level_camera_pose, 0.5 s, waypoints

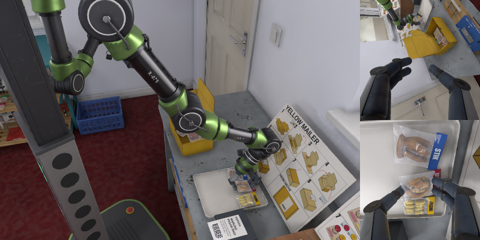R 231 952 743, 1 100 0, 96 -1 27, 50, tips 0 -35 145, 12 32 146, -12 31 146. L -214 652 1224, 80 42 -43, -29 90 33, 34, tips 0 26 145, 12 -25 147, -12 -25 147. Base. Camera 977, -2 63 77, 100 3 0
R558738436501600500596499527050t500500500i500500500m500500500 L446663556580542457471590533034t500500500i500500500m500500500 B500500500

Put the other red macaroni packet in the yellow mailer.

R562729437511599503596489527016t500518497i500483497m500483497 L447663556580542457471590533034i500501500m500501499
